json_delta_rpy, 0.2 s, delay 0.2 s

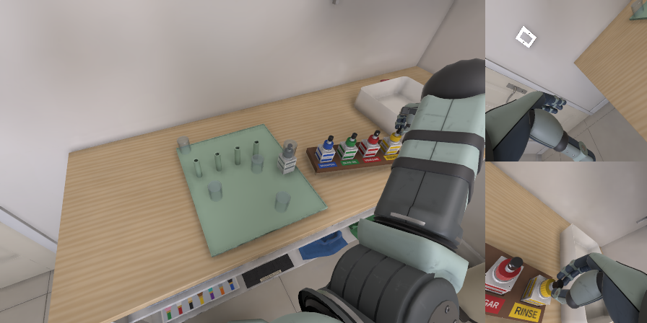R 311 -771 128, -1 0 -100, 70 -72 0, 14, tips 12 24 105, 20 51 106, 5 51 105, -8 34 54. L 457 325 204, 0 0 -100, -100 0 0, 81, tips 13 10 103, 18 -89 104, 3 -89 105, -11 -90 102. Base. Head -33 48. Camera 119 -45 599, 56 -36 -75, -54 -84 0

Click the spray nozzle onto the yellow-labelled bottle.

{"right": {"position": {"x": -0.3, "y": 0.1, "z": 10.7}, "rotation": {"roll": -0.9, "pitch": -1.8, "yaw": 0.5}, "grip": 0.31}}
